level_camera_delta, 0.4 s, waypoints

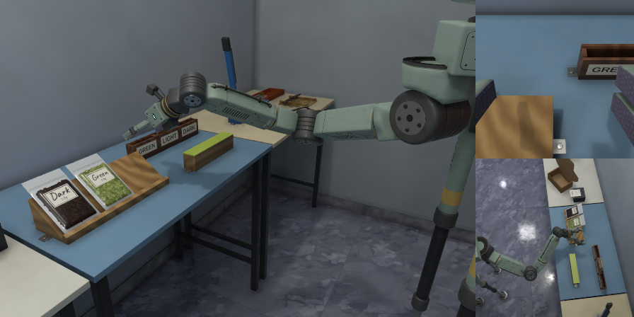R -286 335 975, -70 59 41, 51 0 86, 106. Base. Camera 484, 0 40 92, 100 0 0

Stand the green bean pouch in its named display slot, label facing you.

R451513367481500468500 B500500500
